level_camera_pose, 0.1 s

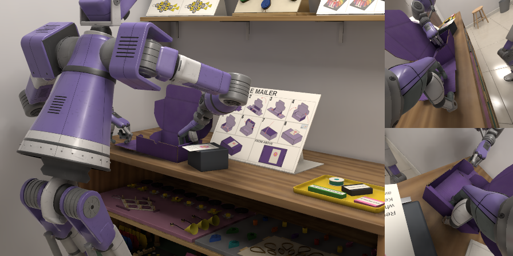R -11 506 2028, 11 99 -6, -87 12 47, 8, tips 17 32 125, 22 56 124, 6 53 122, -11 44 56. L -298 502 2184, 7 100 -4, -92 8 38, 26, tips 17 -18 106, 16 -75 108, 6 -43 74, -10 -40 66. Base. Camera 524, 0 19 98, 100 0 0
R497626757511599494413512547008t500500500i500500500m500500500r500500500 L425626796507600496408508538026t500500500i500500500m500500500r500500500 B500500500

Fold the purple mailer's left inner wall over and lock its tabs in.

R497627757510599494413512547011t500498499i500502499m500503500r500500499 L425623796507600496408508539026i500499500
